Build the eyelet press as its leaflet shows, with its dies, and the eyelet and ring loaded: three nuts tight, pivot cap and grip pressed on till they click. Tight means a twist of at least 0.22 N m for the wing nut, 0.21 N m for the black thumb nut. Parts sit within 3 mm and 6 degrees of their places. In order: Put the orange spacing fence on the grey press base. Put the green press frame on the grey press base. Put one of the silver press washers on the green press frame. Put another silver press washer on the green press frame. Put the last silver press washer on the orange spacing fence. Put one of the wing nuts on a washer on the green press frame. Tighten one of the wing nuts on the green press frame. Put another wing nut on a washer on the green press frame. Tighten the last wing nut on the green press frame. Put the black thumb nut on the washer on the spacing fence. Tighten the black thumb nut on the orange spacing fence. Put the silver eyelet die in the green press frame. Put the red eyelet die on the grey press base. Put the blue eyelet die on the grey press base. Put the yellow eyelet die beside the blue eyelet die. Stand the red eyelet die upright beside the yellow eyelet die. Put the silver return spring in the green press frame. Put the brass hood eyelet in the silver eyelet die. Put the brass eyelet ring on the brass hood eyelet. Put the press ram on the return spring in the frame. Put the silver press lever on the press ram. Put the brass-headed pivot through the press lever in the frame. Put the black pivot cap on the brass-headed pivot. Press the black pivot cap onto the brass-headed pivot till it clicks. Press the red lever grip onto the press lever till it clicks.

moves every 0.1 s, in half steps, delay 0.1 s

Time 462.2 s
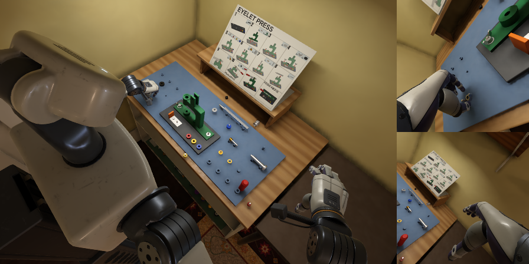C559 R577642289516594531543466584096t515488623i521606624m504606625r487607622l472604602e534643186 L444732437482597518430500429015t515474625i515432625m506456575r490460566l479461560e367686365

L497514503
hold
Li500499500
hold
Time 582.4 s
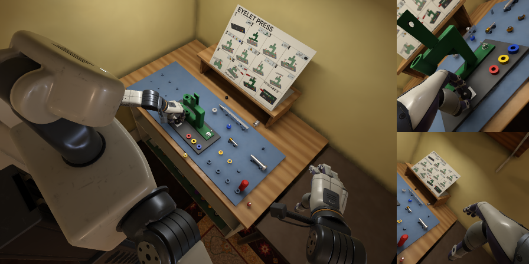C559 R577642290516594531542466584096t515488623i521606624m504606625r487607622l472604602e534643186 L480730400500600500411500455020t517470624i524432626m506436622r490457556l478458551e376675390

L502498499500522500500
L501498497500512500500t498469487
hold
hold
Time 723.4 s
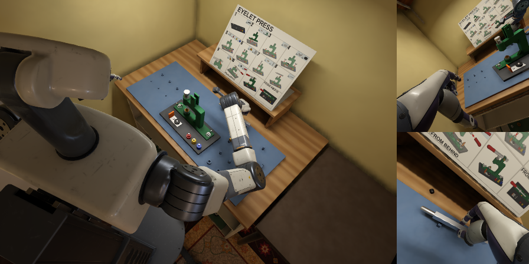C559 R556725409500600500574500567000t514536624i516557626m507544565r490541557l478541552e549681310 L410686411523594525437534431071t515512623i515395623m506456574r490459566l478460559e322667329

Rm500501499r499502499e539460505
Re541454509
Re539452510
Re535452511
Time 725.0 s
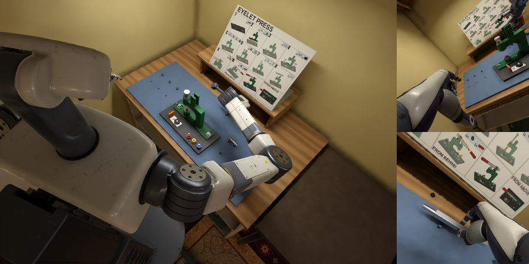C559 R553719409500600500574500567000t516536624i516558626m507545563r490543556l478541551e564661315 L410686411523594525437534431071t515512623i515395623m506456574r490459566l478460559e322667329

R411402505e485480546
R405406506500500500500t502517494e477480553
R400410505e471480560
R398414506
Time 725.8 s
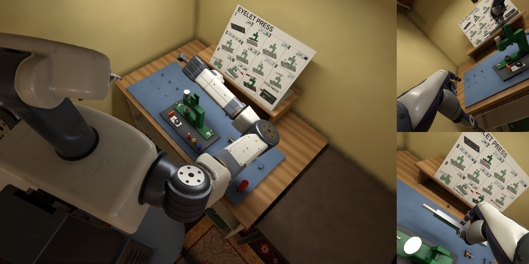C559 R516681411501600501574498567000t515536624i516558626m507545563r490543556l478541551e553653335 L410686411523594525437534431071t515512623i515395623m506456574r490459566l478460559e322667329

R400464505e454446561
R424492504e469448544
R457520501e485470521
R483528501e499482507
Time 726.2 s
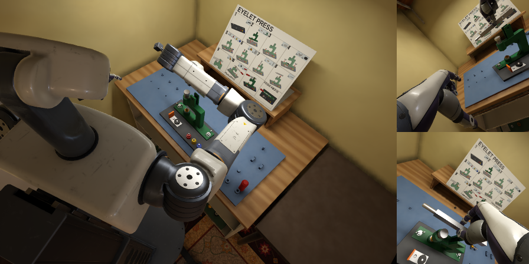C559 R496674412502600501574498567000t515536624i516558626m507545563r490543556l478541551e543645347 L409686411523594525437534431071t515512623i515395623m506456574r490459566l478460559e322667329

Re504490500
R502504499
hold
hold
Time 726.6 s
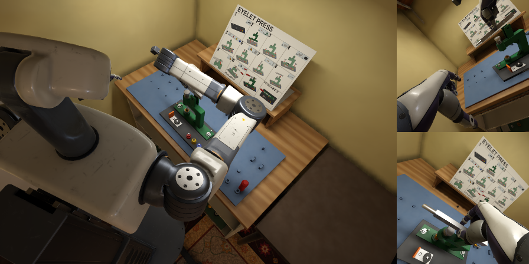C559 R494678412501600501574498567000t515536624i516558626m507545563r490543556l478541551e543642348 L410686411523594525437534431071t515512623i515395623m506456574r490459566l478460559e322666329

hold
hold
R500498500
hold
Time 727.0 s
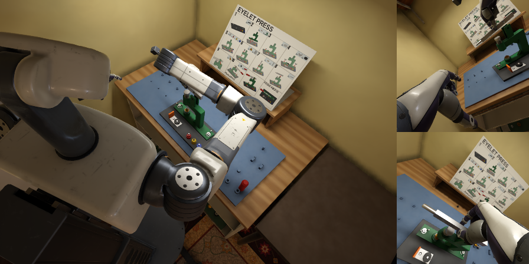C559 R494678412501600501574498567000t515536624i516558626m507545563r490543556l478541551e543642348 L409686411523594525437534431071t515512623i515395623m506456574r490459566l478460559e322667329

hold
hold
hold
hold
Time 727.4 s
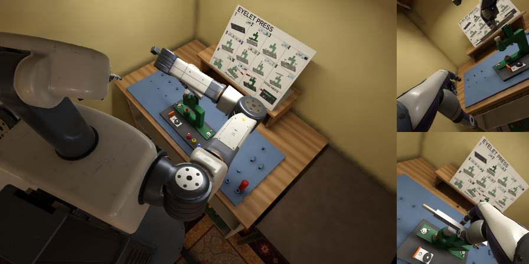C559 R494678412501600501574498567000t515536624i516558626m507545563r490543556l478541551e543642348 L409686411523594525437534431071t515512623i515395623m506456574r490459566l478460559e322667329

hold
hold
hold
Rt501517494i503482493
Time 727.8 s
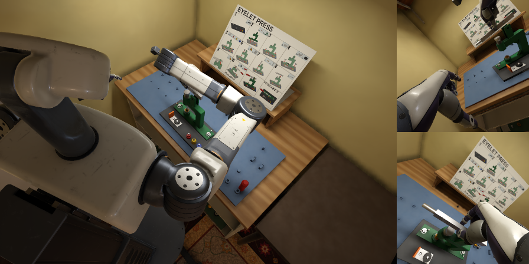C559 R494678412501600501574498567000t515536624i516558626m507545563r490543556l478541551e543642348 L410686411523594525437534431071t515512623i515395623m506456574r490459566l478460559e322667329

hold
hold
hold
hold
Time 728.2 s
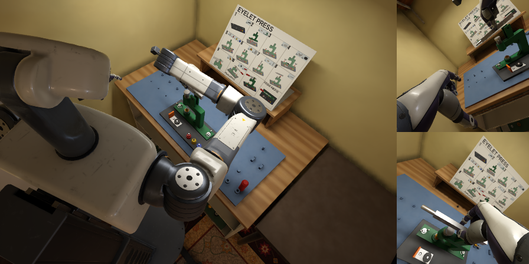C559 R494678412501600501574498567000t515536624i516558626m507545563r490543556l478541551e543642348 L410686411523594525437534431071t515512623i515395623m506456574r490459566l478460559e322667329

hold
hold
hold
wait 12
R499500498503502501500e504498498
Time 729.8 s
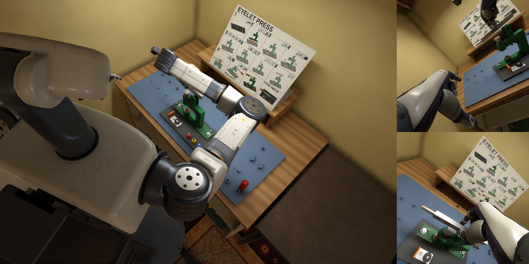C559 R494678412501600501574498567000t514536624i516558626m507545563r490543556l478541551e543642348 L410686411523594525437534431071t515512623i515395623m506456574r490459566l478460559e322667329

R501502497506504504500e509492496
R500504496508504503500
R501504497508504503500e511490495
R501504497
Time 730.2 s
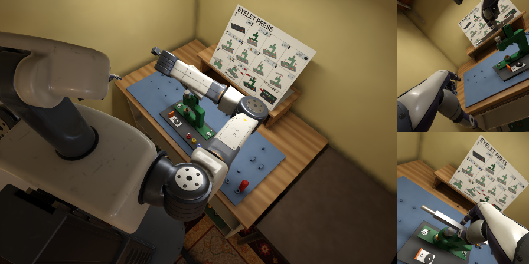C559 R494679412500600505576497565000t514536624i516558626m507545563r490543556l478541551e544642347 L410686411523594525437534431071t515512623i515395623m506456574r490459566l478460559e322666329

R502500499
R499502498
R499504498
R500506500
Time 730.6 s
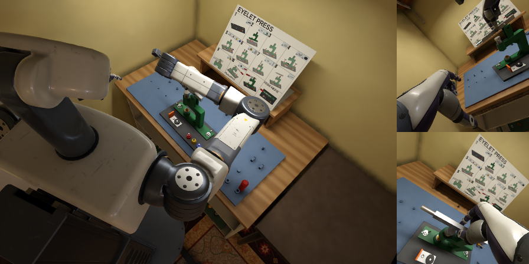C559 R494680411499600506576497564000t514536624i516558626m507545563r490543556l478541551e545641347 L409686411523594525437534431071t515512623i515395623m506456574r490459566l478460559e322667329

R500504500
R500504500
hold
hold
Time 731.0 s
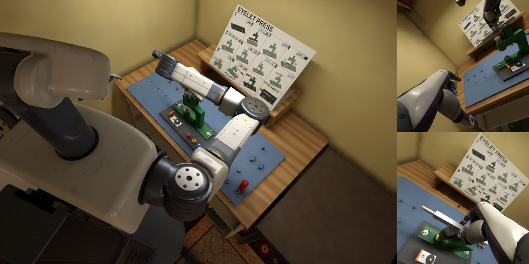C559 R494681411499600506576497564000t514536624i516558626m507545563r490543556l478541551e545642347 L410686411523594525437534431071t515512623i515395623m506456574r490459566l478460559e322667329

hold
hold
hold
Rt503517494
hold
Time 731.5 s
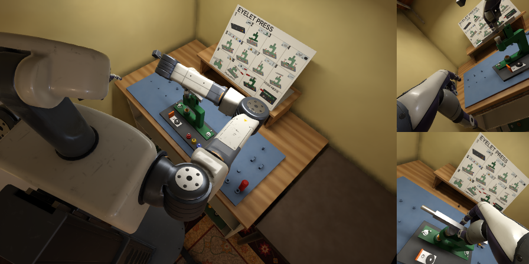C559 R494681411499600506576497564000t514536624i516558626m507545563r490543556l478541551e545642347 L410686411523594525437534431071t515512623i515395623m506456574r490459566l478460559e322667329

hold
hold
R500504500
R500510500
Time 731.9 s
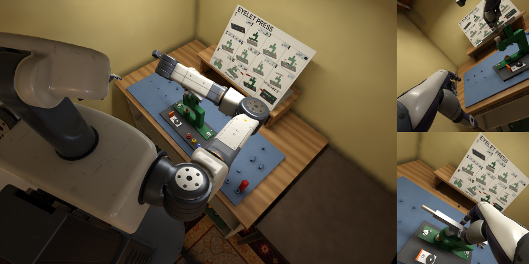C559 R494681411499600506576497564000t515536624i516558626m507545563r490543556l478541551e545642347 L409686411523594525437534431071t515512623i515395623m506456574r490459566l478460559e322667329

R500516500
R499514498
R499514498
R500510500
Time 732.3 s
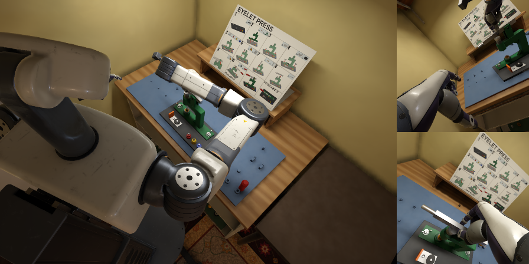C559 R494684411499600506576497564000t515536624i516558626m507545563r490543556l478541551e545643346 L410686411523594525437534431071t515512623i515395623m506456574r490459566l478460559e322667329

R500506500
hold
hold
hold
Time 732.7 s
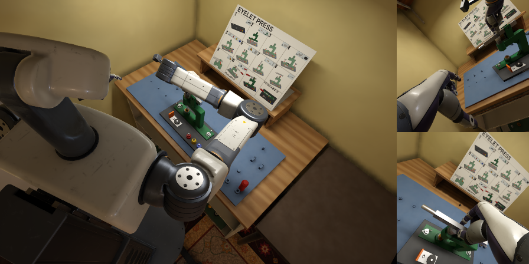C559 R494686411499600506576497564000t515536624i516558626m507545563r490543556l478541551e545644346 L409686411523594525437534431071t515512623i515395623m506456574r490459566l478460559e322667329

hold
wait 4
Rt502512496i502487495
Rt501503499i501496499
Rt500499500i500501500
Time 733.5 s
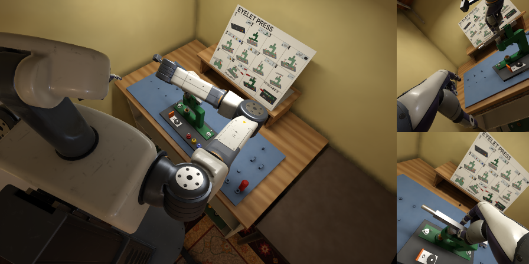C559 R494686411499600506576497564000t515536624i516558626m507545563r490543556l478541551e545644346 L409686411523594525437534431071t515512623i515395623m506456574r490459566l478460559e322667329

Rt500497500i500504500
Rt500495500i499505500m500500501
Rt500491499i499510499m500501503r500498503l501498503
Rt500493500i499507500m500498507r500498506l501498505
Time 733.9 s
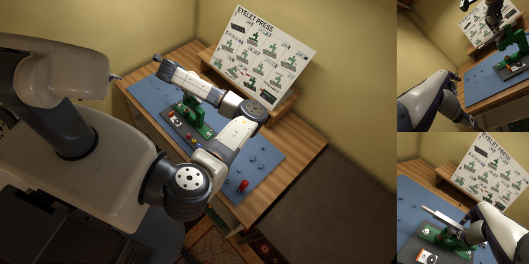C559 R494685411499600506576497564007t515532624i516562626m507545564r490543556l478541551e545644346 L409686411523594525437534431071t515512623i515395623m506456574r490459566l478460559e322667329

Rt500496500m500499504r500499504l500499504
Rm500497505r500500502l500500502
Ri500499500m500499504r500500502l500500502
R500496500
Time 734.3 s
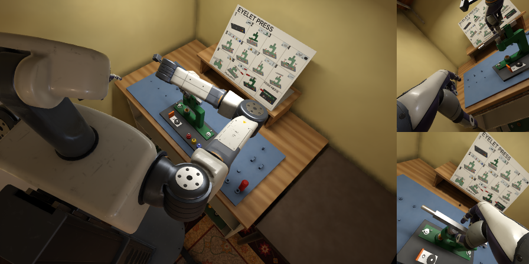C559 R494685411499600506576497564014t515526624i515568626m507543570r490541561l478540556e545644346 L409686411523594525437534431071t515512623i515395623m506456574r490459566l478460559e322667329

R502484499r500500502
R504468498m499501502r500500502l500500502
R514450496r500500502e515466500
R532446497r500500502e528446495
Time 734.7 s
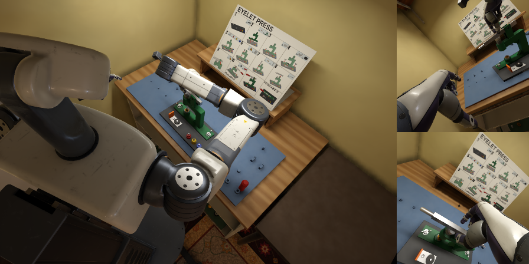C559 R495681411499600506576497565014t515526624i515568626m506543573r490541564l478539558e545643346 L409686411523594525437534431071t515512623i515395623m506456574r490459566l478460559e322667329

R571474498r500500502l501500501e551450472
R605514501498500501500e568480445
R621548503e566506435
R618564502498498501500
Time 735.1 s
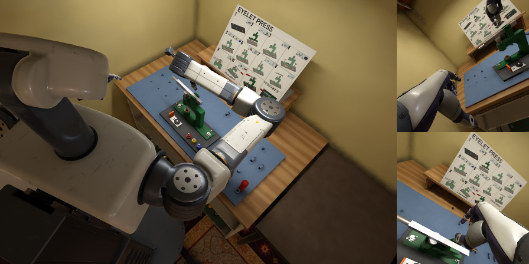C559 R510679411499600505576497565014t515526624i515568626m506543574r490541566l479539559e554635341 L409686411523594525437534431071t515512623i515395623m506456574r490459566l478460559e322667329

R612572498497498499500e546534435
R608574489
R604574473497500499500
R600570453
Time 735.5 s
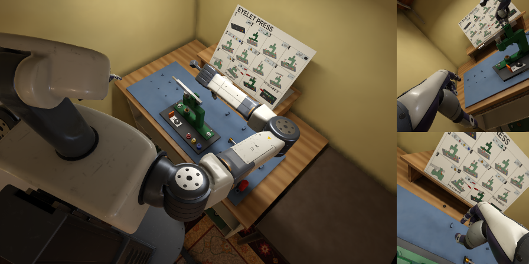C559 R532693410499600503576498565014t515526624i515568626m506543574r490541566l479539559e564641328 L409686411523594525437534431071t515512623i515395623m506456574r490459566l478460559e322667329

R582564428497498499500
R564556405e544502403
R542548389
R526548382497500499500
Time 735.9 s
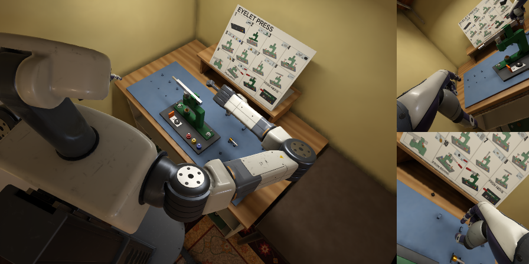C559 R548705396500600502575499566014t515526624i515568626m506543574r490541566l479539559e573644311 L410686411523594525437534431071t515512623i515395623m506456574r490459566l478460559e322667329

R516560393
R512572415
R507574449
R503562477e496516491
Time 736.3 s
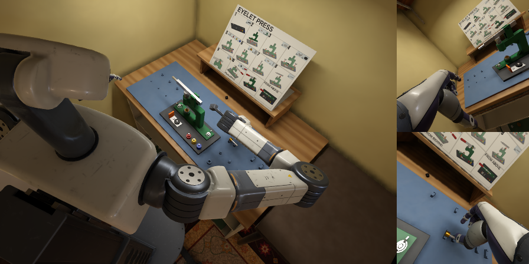C559 R551717376500600501575499566014t515526624i515568626m506543574r490541566l479539559e578645294 L409686411523594525437534431071t515512623i515395623m506456574r490459566l478460559e322667329

R500536496
hold
hold
hold
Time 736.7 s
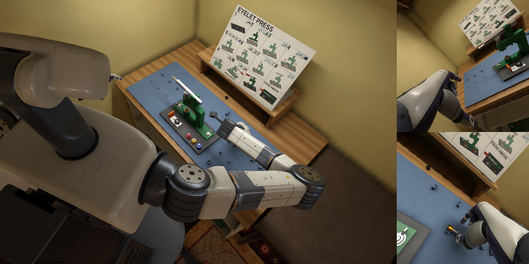C559 R551724375500600501575499566014t515526624i515568626m506543574r490541566l479539559e577647293 L409686411523594525437534431071t515512623i515395623m506456574r490459566l478460559e322667329

hold
hold
hold
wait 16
R502516499500498500500t500502500i500497500
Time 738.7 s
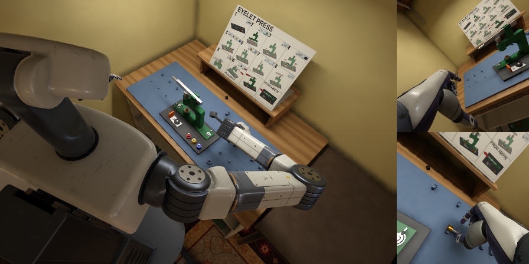C559 R551724375500600501575499566014t515526624i515568626m506543574r490541566l479539559e577647293 L409686411523594525437534431071t515512623i515395623m506456574r490459566l478460559e322667329

R503530501497496499500t501508498i501492498m500500499r500500499l500500499
R502540499t501504499i501495499m500501500r500499500l500499500
R500536500t500500501i500501500m500501501l500500501
R500530500i499503501r500500501l500500501
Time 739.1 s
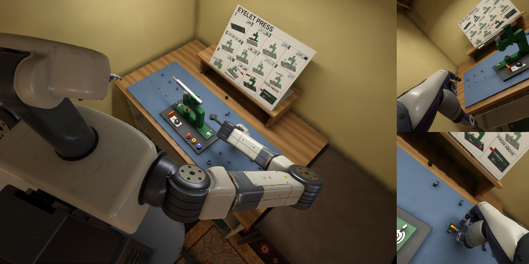C559 R552729375501600499574500567007t515531623i516562624m506543573r490540566l479539559e576649293 L409686411523594525437534431071t515512623i515395623m506456574r490459566l478460559e322667329

R498524501t500498501m500500501
hold
hold
hold
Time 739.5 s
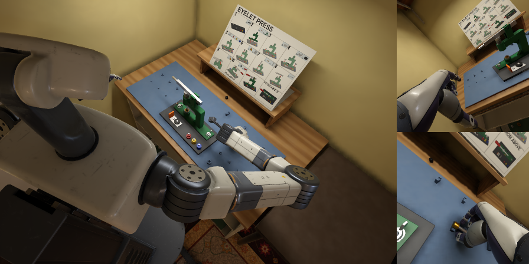C559 R551733375501600500574500567011t515529625i515565625m506544574r490540566l478539560e575652294 L409686411523594525437534431071t515512623i515395623m506456574r490459566l478460559e322667329

hold
Rt500506500i501495500
hold
Rt500506500i501494500
Rt500505500i500495500
Rt500505500i500495500
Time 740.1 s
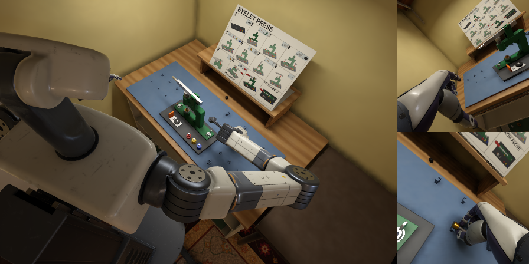C559 R551733375501600500574500567003t515534625i516561626m506544574r490540566l478539560e575652294 L409686411523594525437534431071t515512623i515395623m506456574r490459566l478460559e322667329

Rt500505500i500495500
Rt500500499i501494500
Rt500504499i501496499
Rt500509497i501492497m500500498r500500498l501500498
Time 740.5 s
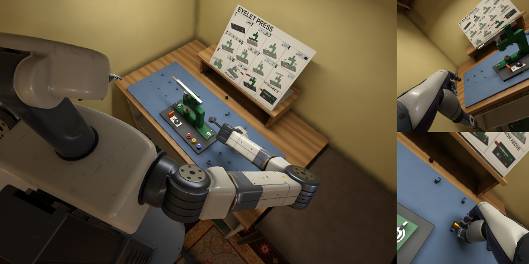C559 R551733375501600500574500567000t515536625i516556627m506544574r490540566l478539560e575652294 L409686411523594525437534431071t515512623i515395623m506456574r490459566l478460559e322667329

Rt501512496i501492496m500500497r500500497
R500498500t501512496i501491496m500500497l501500497
R500478500500498500500t501511497m500500497r500500497
R496452500500494500500m500500497r500500497l501500497
